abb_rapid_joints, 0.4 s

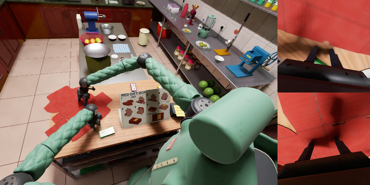R joints 85 37 -111 79 105 -51 135, 903 -192 17, 6 33 -94, -98 19 0, 70. L joints 82 19 -107 100 84 -73 75, 658 -80 13, -11 1 -99, -11 -99 0, 40. Torso joints 744. Base. Camera 257 257 1006, 21 -63 -75, -88 -45 13
T_ROB_R: MoveAbsJ [85.0,37.0,-110.6,78.6,105.5,-50.7,135.3], vmax, fine, tool0;
T_ROB_R: g_MoveTo 70.1;
T_ROB_L: MoveAbsJ [81.5,18.9,-107.1,99.6,84.1,-73.4,75.5], vmax, fine, tool0;
T_ROB_L: g_MoveTo 40.2;
Set_torso [744.1];
Set_base [0.0,0.0,0.0];

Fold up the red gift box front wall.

T_ROB_R: MoveAbsJ [84.4,36.7,-110.9,78.3,105.0,-49.9,135.3], vmax, fine, tool0;
T_ROB_R: g_MoveTo 70.0;
T_ROB_L: MoveAbsJ [82.0,18.3,-107.2,98.0,85.0,-73.4,74.3], vmax, fine, tool0;
T_ROB_L: g_MoveTo 40.4;
Set_torso [742.8];
